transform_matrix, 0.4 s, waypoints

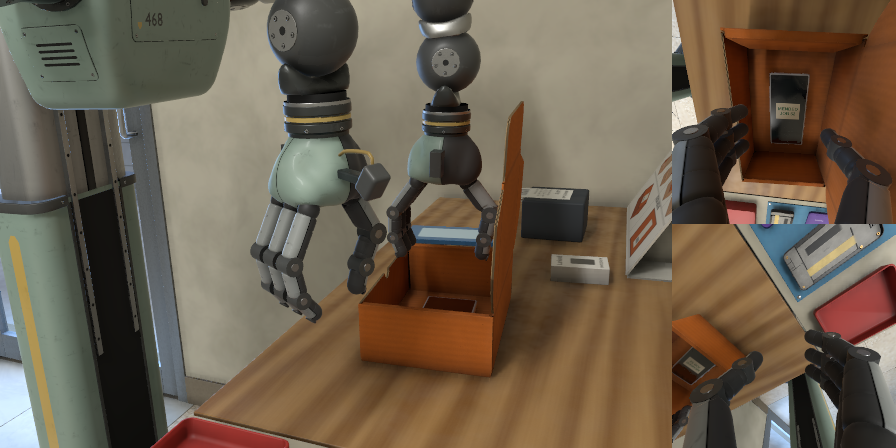R 440 -248 913, 0 0 -100, -54 -84 0, 48, tips 0 -34 145, 23 32 147, 0 32 147, -23 32 147. L 490 24 874, -4 1 -100, 100 -1 -4, 84, tips 0 52 145, 23 -49 147, 0 -49 147, -23 -49 147. Base. Camera 662 -759 1135, -37 89 -28, 93 37 -5
right matrix: 0.839 -0.545 0.000 0.440 -0.545 -0.839 0.004 -0.248 -0.002 -0.003 -1.000 0.913; gripper: 0.048; thumb: 0.000 -0.034 0.145; index: 0.023 0.032 0.147; middle: 0.000 0.032 0.147; ring: -0.023 0.032 0.147
left matrix: 0.007 0.999 -0.036 0.490 1.000 -0.007 0.005 0.024 0.005 -0.036 -0.999 0.874; gripper: 0.084; thumb: 0.000 0.052 0.145; index: 0.023 -0.049 0.147; middle: 0.000 -0.049 0.147; ring: -0.023 -0.049 0.147
base: 0.000 0.000 0.000

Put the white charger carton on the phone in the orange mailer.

right matrix: 0.839 -0.545 0.000 0.440 -0.545 -0.839 0.003 -0.248 -0.002 -0.003 -1.000 0.913
left matrix: 0.471 0.882 -0.026 0.485 0.882 -0.471 0.018 0.179 0.004 -0.031 -1.000 0.880; gripper: 0.082; thumb: 0.000 0.051 0.145; middle: 0.000 -0.050 0.147
